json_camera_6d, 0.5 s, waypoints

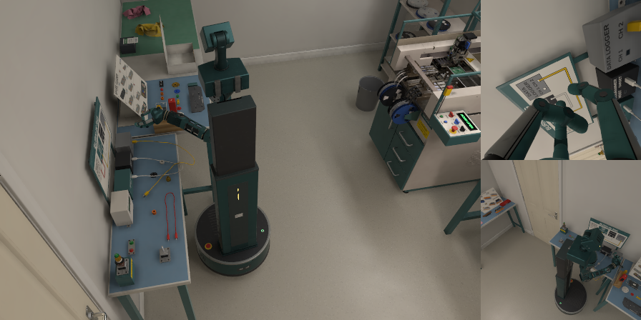R -586 -213 2221, -93 35 -11, 36 93 -5, 32, tips 0 29 107, 19 11 152, -19 11 153. Base. Camera 2606, -1 -66 -75
{"arm": {"position": [-0.586, -0.213, 2.221], "rotation": [-0.084, 0.084, 0.993, 0.356, 0.933, -0.048], "gripper": 0.032, "thumb": [0.000, 0.029, 0.107], "index": [0.019, 0.011, 0.152], "middle": [-0.019, 0.011, 0.153]}, "base": [0.000, 0.000, 0.000]}

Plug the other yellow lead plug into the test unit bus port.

{"arm": {"position": [-0.585, -0.205, 2.213], "rotation": [-0.132, 0.665, 0.735, 0.334, 0.728, -0.599], "gripper": 0.032, "thumb": [0.000, 0.029, 0.106], "index": [0.019, 0.011, 0.152], "middle": [-0.019, 0.011, 0.153]}, "base": [0.000, 0.000, 0.000]}
